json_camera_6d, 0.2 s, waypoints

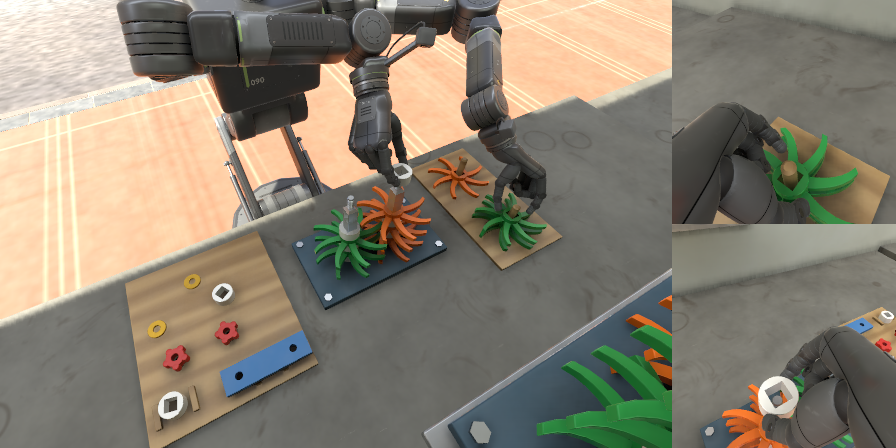R 112 -94 590, 47 67 57, -37 74 -56, 21, tips 15 23 124, 14 71 125, 7 45 62, -10 43 56, -22 41 51. L 389 -37 726, -6 92 40, -99 -11 10, 33, tips 15 -14 124, 15 -80 125, 7 -44 74, -10 -40 66, -21 -39 59. Base. Camera 626, -1 -60 -80
{"right": {"position": [0.112, -0.094, 0.590], "rotation": [0.797, -0.049, -0.602, -0.374, 0.743, -0.555], "gripper": 0.021, "thumb": [0.015, 0.023, 0.124], "index": [0.014, 0.071, 0.125], "middle": [0.007, 0.045, 0.062], "ring": [-0.010, 0.043, 0.056], "little": [-0.022, 0.041, 0.051]}, "left": {"position": [0.389, -0.037, 0.726], "rotation": [-0.130, 0.387, -0.913, -0.990, -0.106, 0.096], "gripper": 0.033, "thumb": [0.015, -0.014, 0.124], "index": [0.015, -0.080, 0.125], "middle": [0.007, -0.044, 0.074], "ring": [-0.010, -0.040, 0.066], "little": [-0.021, -0.039, 0.059]}, "base": [0.000, 0.000, 0.000]}

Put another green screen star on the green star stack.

{"right": {"position": [0.112, -0.080, 0.608], "rotation": [0.794, -0.049, -0.606, -0.376, 0.743, -0.554], "gripper": 0.005, "thumb": [0.016, 0.041, 0.120], "index": [0.017, 0.052, 0.120], "middle": [0.007, 0.044, 0.063], "ring": [-0.010, 0.043, 0.056], "little": [-0.021, 0.041, 0.051]}, "left": {"position": [0.392, -0.025, 0.740], "rotation": [-0.127, 0.394, -0.910, -0.990, -0.109, 0.091], "gripper": 0.030, "thumb": [0.015, -0.017, 0.124], "index": [0.015, -0.078, 0.125], "middle": [0.007, -0.044, 0.074], "ring": [-0.010, -0.040, 0.066], "little": [-0.021, -0.039, 0.059]}, "base": [0.000, 0.000, 0.000]}
